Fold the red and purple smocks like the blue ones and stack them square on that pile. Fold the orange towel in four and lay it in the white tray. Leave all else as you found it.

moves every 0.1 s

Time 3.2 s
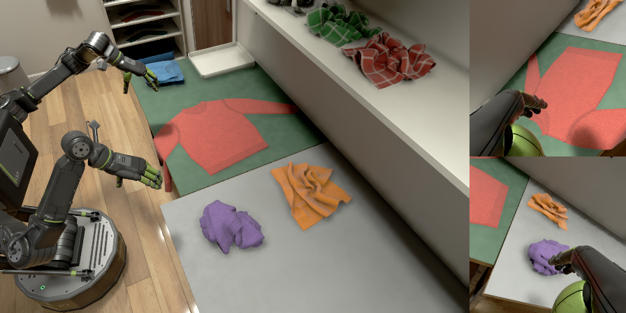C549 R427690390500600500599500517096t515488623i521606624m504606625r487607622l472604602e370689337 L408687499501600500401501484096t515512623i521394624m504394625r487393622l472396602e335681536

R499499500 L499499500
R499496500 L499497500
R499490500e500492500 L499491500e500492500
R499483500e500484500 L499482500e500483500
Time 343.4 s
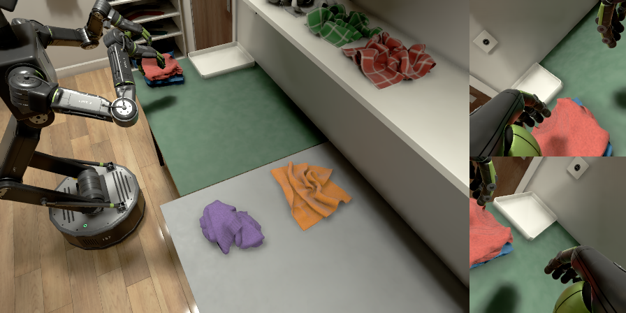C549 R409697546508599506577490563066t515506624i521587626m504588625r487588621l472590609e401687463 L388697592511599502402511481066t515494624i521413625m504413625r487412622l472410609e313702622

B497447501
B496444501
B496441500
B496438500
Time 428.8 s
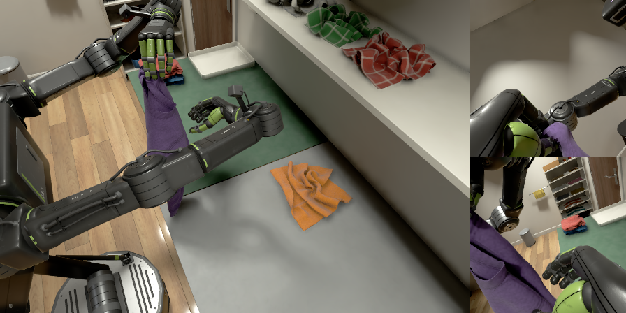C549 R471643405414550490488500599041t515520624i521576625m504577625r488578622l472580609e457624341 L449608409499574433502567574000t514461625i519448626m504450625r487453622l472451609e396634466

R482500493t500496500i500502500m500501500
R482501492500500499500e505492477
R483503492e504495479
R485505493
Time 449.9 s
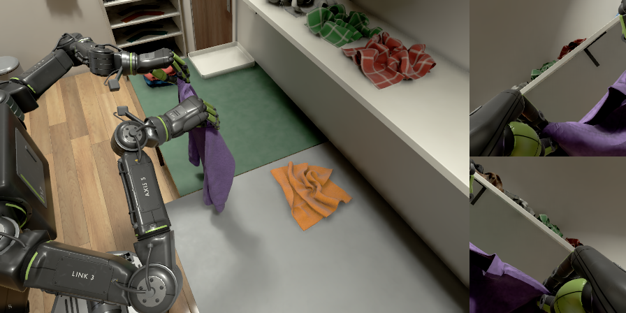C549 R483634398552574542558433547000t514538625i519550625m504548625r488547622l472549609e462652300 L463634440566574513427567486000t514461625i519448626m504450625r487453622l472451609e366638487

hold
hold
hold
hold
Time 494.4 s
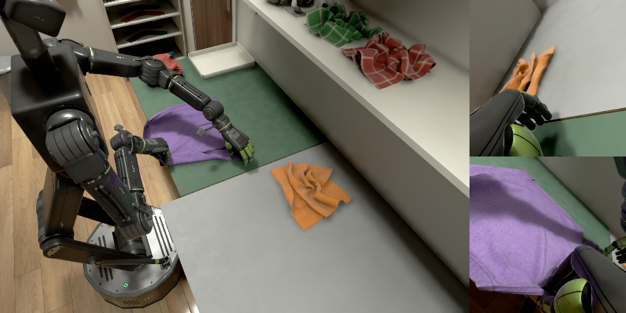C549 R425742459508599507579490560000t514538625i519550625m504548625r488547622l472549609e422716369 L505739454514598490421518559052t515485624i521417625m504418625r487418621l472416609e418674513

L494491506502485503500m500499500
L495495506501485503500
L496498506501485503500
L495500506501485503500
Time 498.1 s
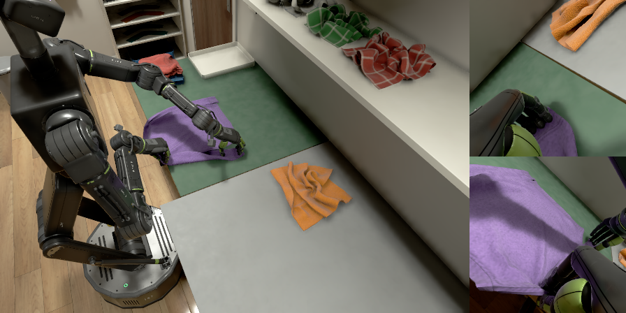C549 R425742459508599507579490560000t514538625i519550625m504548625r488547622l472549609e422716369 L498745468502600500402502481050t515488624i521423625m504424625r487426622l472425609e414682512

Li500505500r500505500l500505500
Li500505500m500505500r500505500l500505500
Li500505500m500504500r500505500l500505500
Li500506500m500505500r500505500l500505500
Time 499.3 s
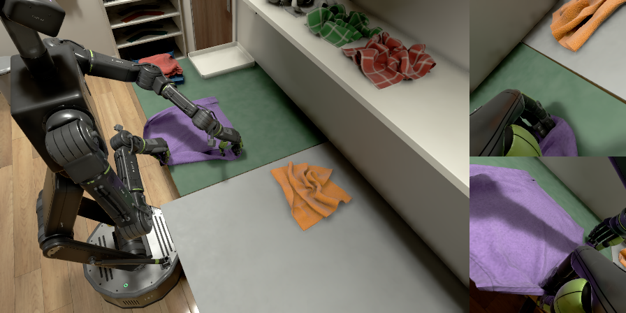C549 R425742459508599507579490560000t514538625i519550625m504548625r488547622l472549609e422716369 L498745468503600500402502481036t515489624i521435626m504440625r487445622l472444609e414682512

Li500506500m500505500r500505500l500506500
Li500506500m500505500r500506500l500506500
Li500508499m500506499r500506500
Li500504499m500506499
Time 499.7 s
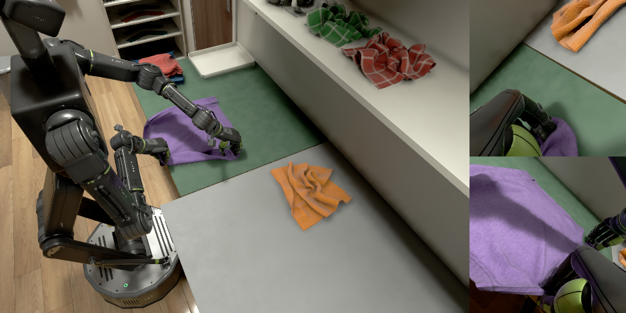C549 R425742459508599507579490560000t514538625i519550625m504548625r488547622l472549609e422716369 L498745468503600500402503481030t515488624i521440626m504446625r487452622l472451610e414682512

Li500502499m500505500
Lm500504500
Lm500505500
Lt501483499i500506499m500502499r500498500l500498500
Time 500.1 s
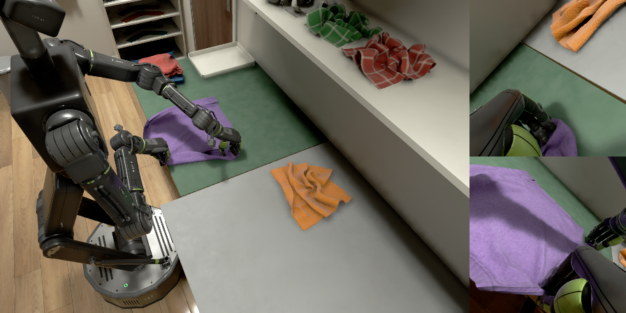C549 R425742459508599507579490560000t514538625i519550625m504548625r488547622l472549609e422716369 L498745468503600500402503481027t515488624i521440625m504451625r487453622l472451609e414682512

Lt502473496i500511496m501504497
Lt503466493i499515495m501506497r500500499l500499500
Lt503474493i499513496m501507498r500502500l500501500
Lt502483495i499509498m500506499
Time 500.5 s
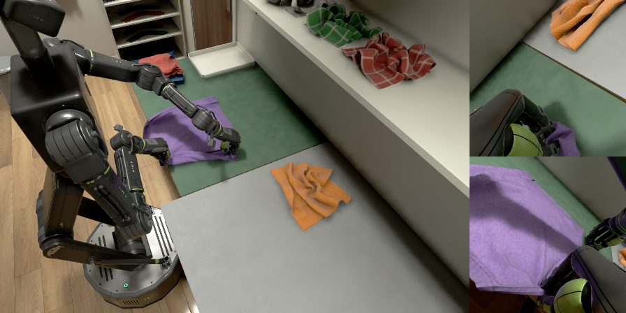C549 R425742459508599507579490560000t514538625i519550625m504548626r488547622l472549609e422716369 L498745468502600500402502481000t516466622i520451623m505455624r487453622l472450609e414682512

Lt502482494i500510497m500506498
Lt502480493i500511496
Lt502479493i499512496
hold
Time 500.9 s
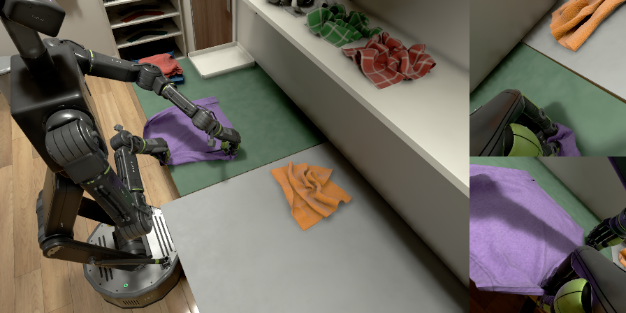C549 R425742459508599507579490560000t514538625i519550625m504548626r488547622l472549609e422716369 L498745467502600500402502481000t515467623i522453624m504456624r487453622l472451609e414682512

Lt502478492
L498500501i498512494e502497500
L498496501i499513494
L498489501
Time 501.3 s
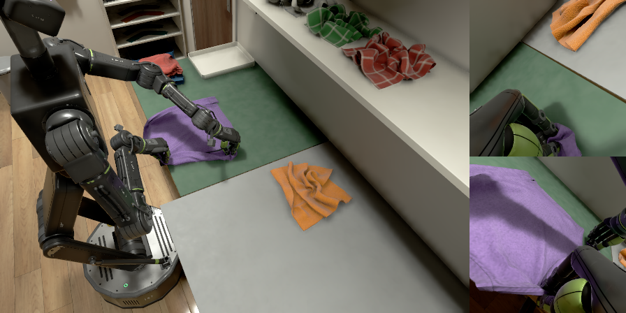C549 R425742459508599507579490560000t514538625i519550625m504548626r488547622l472549609e422716369 L497744468502600500402502481000t515466623i520452625m504455624r487453622l472451609e415681512

L497480502
L495475503500499500500
L492474504501498500500
L491475505501497499500t503477491
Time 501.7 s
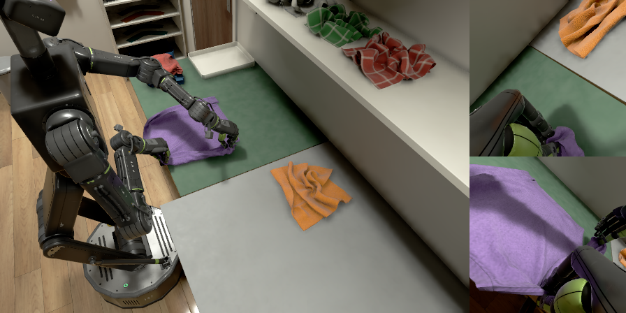C549 R425742459508599507579490560000t514538625i519550625m504548626r488547622l472549609e422716369 L495734469503600501402503479000t514466623i517452625m504455625r487453622l472451609e414678517

L490478506500497498500
L490483506500497499500e497493512
L492487505500497499500
L494491503501498499500
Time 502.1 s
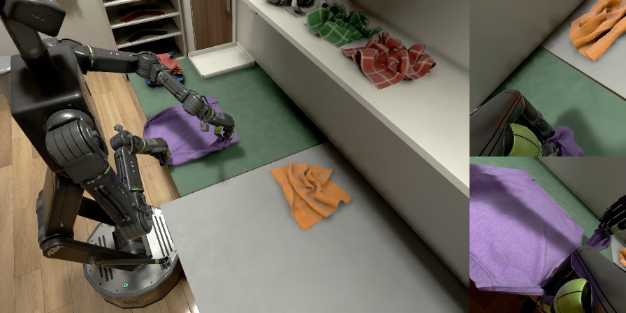C549 R425742459508599507579490560000t514538625i519550625m504548626r488547622l472549609e422716369 L492727472505600501403505475000t514466623i517452625m504455625r487453622l472451609e413675522

L496495501
hold
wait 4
L500499499
hold
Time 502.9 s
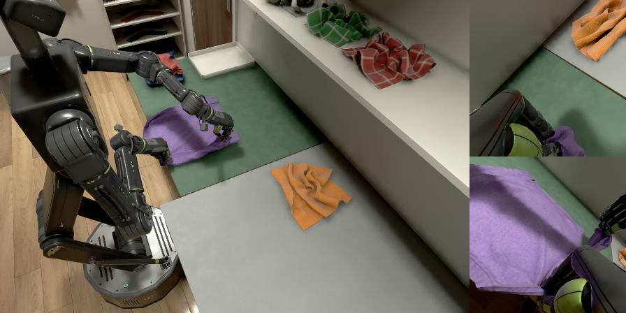C549 R425742459508599507579490560000t514538625i519550625m504548625r488547622l472549609e422716369 L491727472505600502403505475000t514466623i517452625m504455625r487453622l472451609e413675522

hold
hold
L498498500
R499497500500497500500 L496493502500498500500
R499494500499493500500 L493487506500497499500
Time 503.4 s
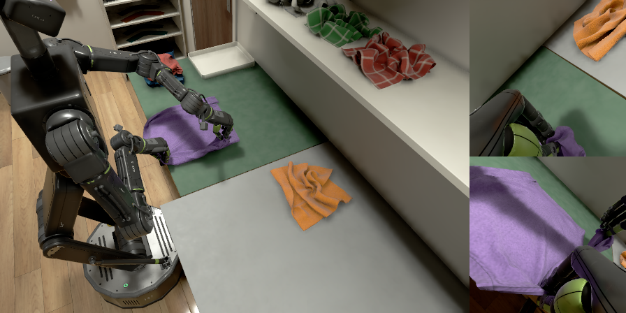C549 R425742459508599507577490563000t514538625i519550625m504548625r488547622l472549609e423716369 L490725472505600502404506473000t514466623i517452625m504455625r487453622l472451609e413675522

R499492501499490501500 L490480509500496499500
R500490502499487501500 L487475512500495499500
R499489502499486501500 L486474512500495499500
R499490502499485501500 L486476513501495499500e495489514
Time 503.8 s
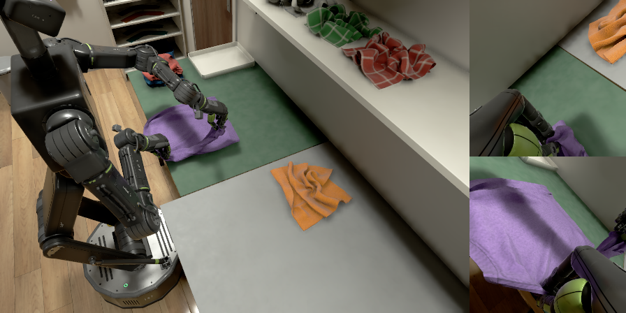C549 R425738460505600506564492577000t514538625i519550625m504548626r488547622l472549609e429713368 L485715478507600502406508466000t514466623i517452625m504455625r487453622l472451609e410672528

R499492503499485501500 L486478514501495499500e495489513
R499492503499486501500 L486482513500495500500e493492512
R499493503499486501500 L486486514500495500500
R499495503499486501500 L486490515501495500500
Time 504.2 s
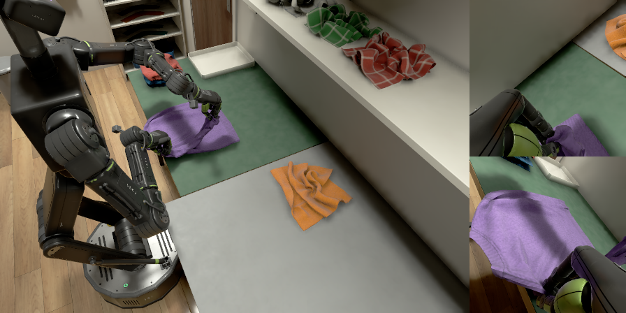C549 R424735462503600505545494589000t514538625i519550625m504548626r488547622l472549609e436709368 L479708484508600503409509459000t514466623i517452625m504455625r487453622l472451609e407668534

R498496504499486501500 L486493514501495500500
R498496504498485501500 L486494514500495500500
R498497505498485500500 L486496515500496500500
R498497506499486500500 L487496516500496500500
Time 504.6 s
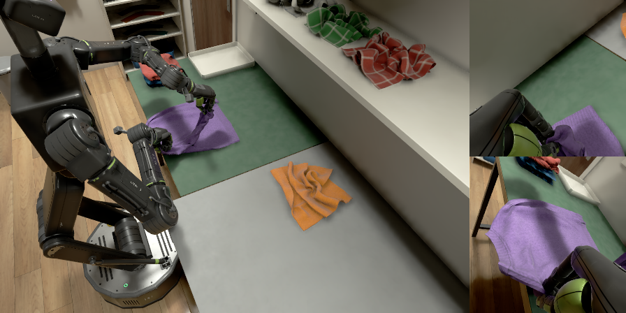C549 R424734464501600503524497597000t514538625i519550625m504548626r488547622l472549609e443705369 L473706491508600504412509453000t514466623i517452625m504455625r487453622l472451609e402668538

R498497506499486501500e518489506 L487496516500496500500
R498497506499485501500 L487496516500496500500
R497497506499485500500 L487497516500496501500e489494511
R497497506499486500500 L486497516500496501500
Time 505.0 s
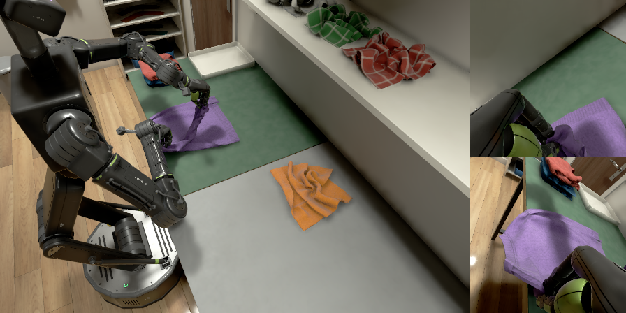C549 R423733467500600501502499600000t514538625i519550625m504548626r488547622l472549609e450701372 L468705498507600504415509447000t514466623i517452625m504455625r487453622l472451609e397667543

R497498507499486500500 L486497516500496500500
R497498507499486500500 L486498517500495500500
R498499507500485500500 L485498517500495500500
R498499507500485500500 L485499517500495500500
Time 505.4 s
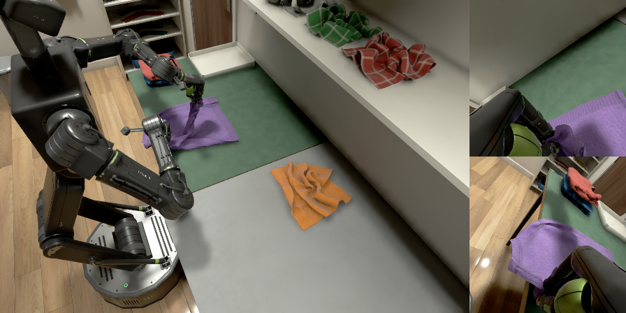C549 R422733470500600500480500598000t514538625i519550625m504548626r488547622l472549609e455697376 L462704506507600505419509442000t514466623i517452625m504455625r487453622l472451609e390666548

R497499506500486501500 L485500518500495500500
R497500506500486501500 L485501518500495501500
R498502506500486500500 L485504518500495501500
R499504506500486500500 L484507519500495501500
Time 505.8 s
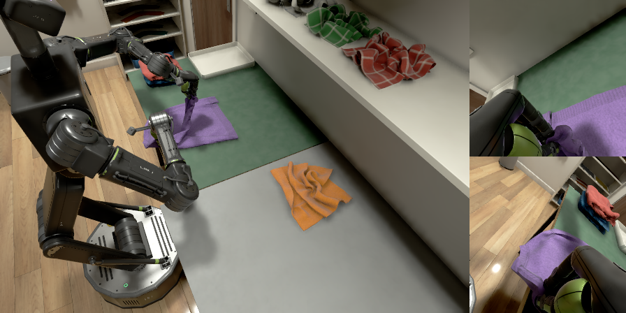C549 R421734473500600500459500591000t513538625i519550625m504548626r488547622l472549609e459693381 L455706515506600505424508435000t514466623i517452625m504455625r487453622l472451609e382666552

R498505506500485500500 L484510520500494501500e479498509
R498506506501485500500 L484512520500494500500
R498508506501486500500 L483514521500494501500
R498508507500486500500 L483515520499494501500
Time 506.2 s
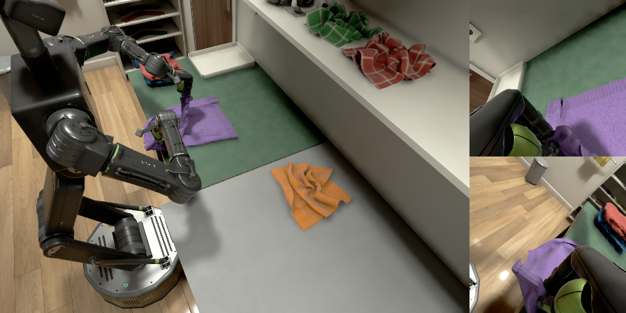C549 R421737477500600500440500580000t513538625i519550625m504548626r488547622l472549609e461691386 L448712525505600505430507429000t514466623i517452625m504455625r487453622l472451609e372666555

R498508506500487500500 L485514519499494501500
R499507504500489500500 L486512516500495501500
R500505502500492500500 L489509512500496500500
R499503502500494500500 L493506507500497500500
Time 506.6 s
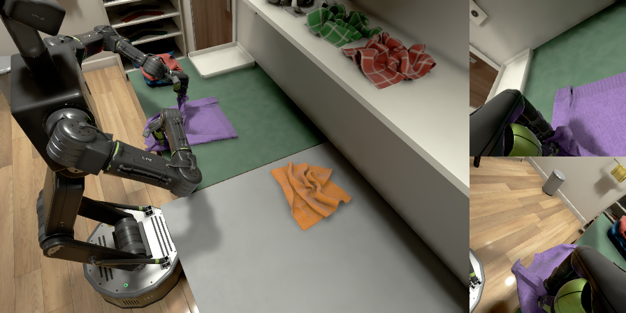C549 R420740479500600500428500570000t513538625i519550625m504548626r488547622l472549609e461690392 L443717532504600504435505424000t514466623i517452625m504455625r487453622l472451609e364666557

L497502503
L499500500
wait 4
R500500498 L500498498
hold
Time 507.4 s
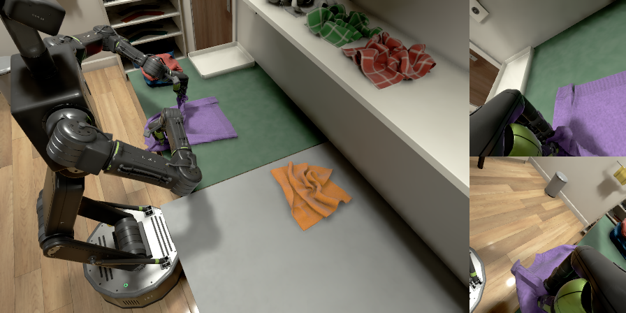C549 R420740479500600500427500568000t513538625i519550625m504548626r488547622l472549609e461690392 L443718532503600504436505423000t514466623i517452625m504455625r487453622l472451609e363666557

hold
hold
R498499500t504524490i501487495m500495497r499503500l499503500
R497499502501501500500t503506496i502506501m499510500r499511501l498512502
R496499504502501501500t502484499i501520501m500522501r499527501l498524501
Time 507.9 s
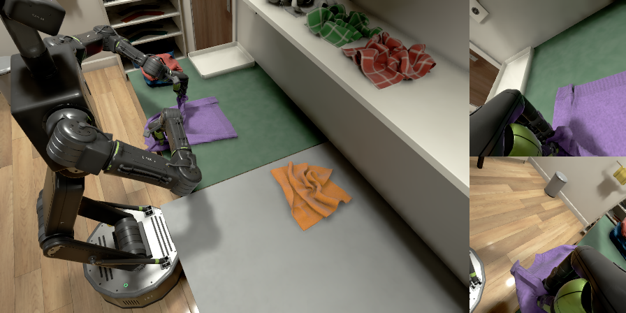C549 R420741480500600500428500569000t514539625i521551626m504550625r487551622l471553610e460690393 L443718532503600504436505423000t514466623i517452625m504455625r487453622l472451609e364666557

R495499506502502502500t501476500i500528500m501524500r500529501l500525500
R495499507t500474501i500524498m501516499r501519499
R495499507501502501500t500487500m500512499r501509498l501510499
R495499507502502501500l502506499
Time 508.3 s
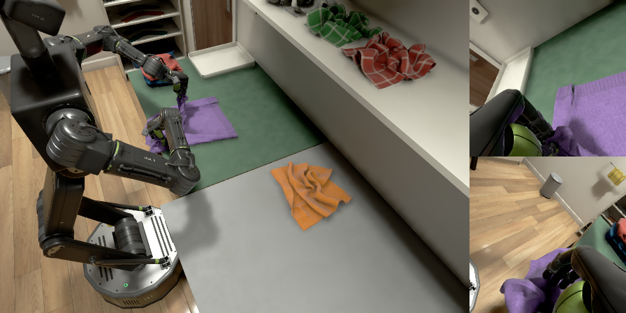C549 R418741483498600502429497571047t515514624i521579625m504575625r487578622l471578610e459691395 L443718532503600504436505423000t514466623i517452625m504455625r487453622l472451609e364666557

R495499506502502501500i500501500
R496499506501502501500
R496499505501502501500
R497499503501501501500
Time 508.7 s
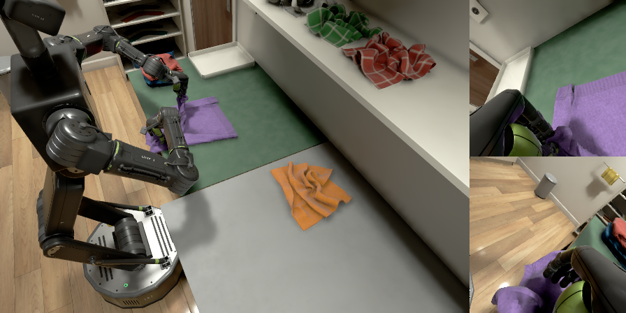C549 R416741486496600504432494573051t515514624i521580625m504579625r487580621l473582609e458693396 L443718532503600504436505423000t514466623i517452625m504455625r487453622l472451609e364666557

R498499502
R498499501501500500500
R499499499
hold
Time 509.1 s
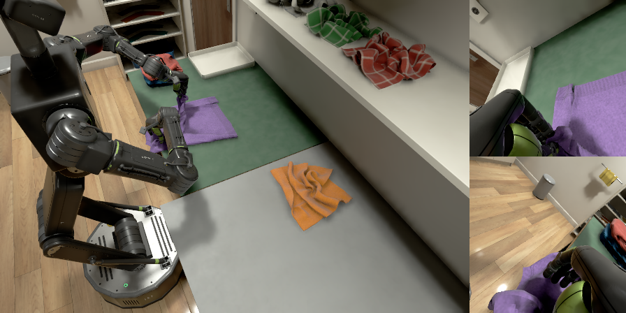C549 R415741487495600505432493573051t515514624i521580625m504579625r487580621l473582609e457693397 L443718532503600504436505423000t514466623i517452625m504455625r487453622l472451609e364666557

hold
hold
R501487498501503501500
R502476497501506501500
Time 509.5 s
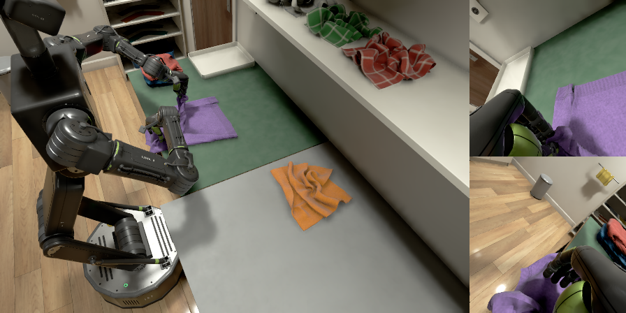C549 R416737487495600506434492575051t515514624i521580625m504579625r487580621l473582609e458693396 L443718532503600504436505423000t514466623i517452625m504455625r487453622l472451609e364666557

R505470496502510501500
R508470494502512502500
R512478492502513502500
R515490490502514501500
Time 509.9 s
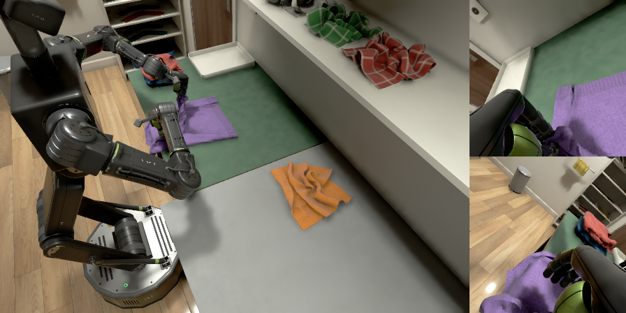C549 R420727484494599510449488585051t515514624i521580625m504579625r487580621l473582609e460691390 L443718532503600504436505423000t514466623i517452625m504455625r487453622l472451609e364666557

R519495488502514501500
R523495486502514501500
R527496485502514501500
R529497485502515500500
